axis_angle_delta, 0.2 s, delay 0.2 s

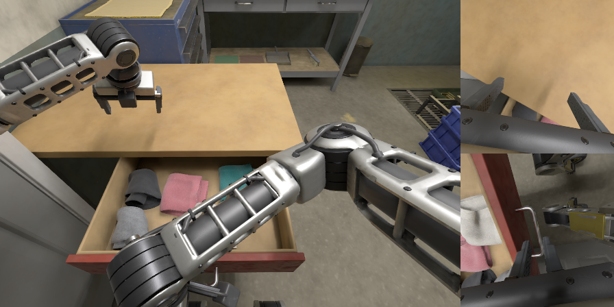R 185 86 782, 11 0 -99, -99 -2 -11, 21. L 559 251 905, 36 27 -89, 27 -95 -18, 110. Base. Head 0 49. Camera 118 0 1229, 66 0 -75, 0 -100 0

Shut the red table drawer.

right position: 0.1 0.0 -0.5; rotation: 0.98 0.18 -0.11 0.1
left position: -0.1 0.0 0.0; rotation: -0.18 -0.97 -0.18 0.1
base: 0.0 0.0 0.0
head: -0.1 0.1
